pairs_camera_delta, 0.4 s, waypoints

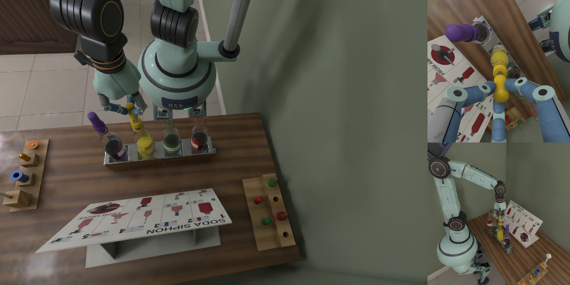R -212 -86 557, -10 44 89, 85 -43 31, 15, tips 0 -12 146, 16 9 147, -14 8 146. Base. Camera 811, 10 -44 -89

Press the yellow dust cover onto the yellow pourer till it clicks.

position x=-1 y=+5 z=+10 rotation rx=-0.1 ry=+0.0 rz=+0.0 grip=-15 thumb thumb_x=+1 thumb_y=+21 thumb_z=-12 index index_x=-28 index_y=-17 index_z=-20 middle middle_x=+25 middle_y=-14 middle_z=-17 | base forward=+0 left=+0 turn_left=+0.0
